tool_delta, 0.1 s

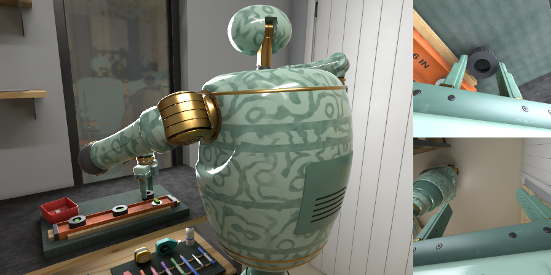R 545 150 1157, 0 100 0, 82 0 57, 110. L -237 437 998, 0 100 1, 23 -1 97, 49. Base. Camera 500, 0 21 98, 100 0 0

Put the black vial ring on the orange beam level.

R500500500 L500499472500500500489 B500500500
